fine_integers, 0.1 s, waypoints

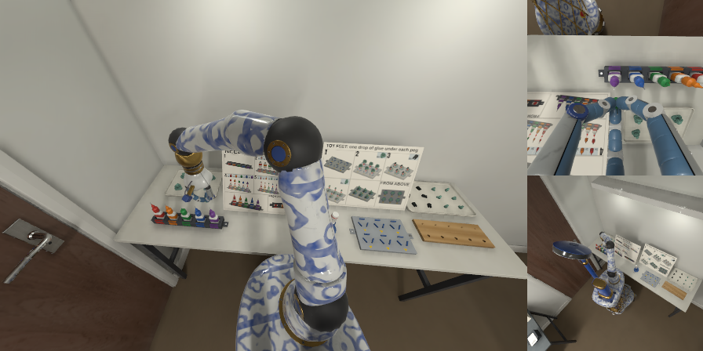R 442 268 973, -3 0 -100, 72 69 -2, 1, tips 0 -7 146, 8 5 146, -8 5 146. Base. Camera 19 135 1508, 67 -14 -73, -20 -98 0
44159,26802,97275,-12194,-28686,125,112,0,-697,14601,817,539,14609,-758,470,14568,0,0,0

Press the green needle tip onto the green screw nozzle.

45228,29710,96627,-12400,-28888,-349,0,0,-352,14380,-82,299,14189,136,328,14152,-1,0,1
